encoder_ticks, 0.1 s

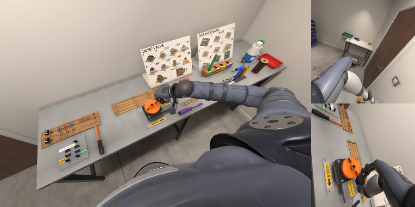R joints 31 61 -58 124 33 -54 16, 456 -211 1048, 18 -19 -97, 72 69 0, 26, tips 16 25 125, 24 66 125, 6 66 125, -10 43 56, -22 41 51. L joints -1 139 22 138 -97 102 13, 397 405 1464, 74 40 -54, 48 -88 0, 96, tips 15 12 123, 21 -106 124, 4 -106 125, -13 -107 122, -28 -104 102. Torso joints 915. Base. Head -22 57. Camera 114 -26 1613, 50 -21 -84, -38 -92 0
2404,2739,1389,3456,2421,1436,2229,26,16,25,125,24,66,125,6,66,125,-10,43,56,-22,41,51,2039,3630,2297,3620,947,3212,2201,96,15,12,123,21,-106,124,4,-106,125,-13,-107,122,-28,-104,102,915,0,0,2048,1794,2700

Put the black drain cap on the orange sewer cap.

2403,2741,1390,3456,2422,1438,2229,11,16,38,122,23,60,123,6,60,123,-10,43,56,-21,41,52,2036,3633,2300,3619,950,3213,2203,96,15,12,123,21,-106,124,4,-106,125,-13,-107,122,-28,-104,102,915,0,0,2074,1795,2699
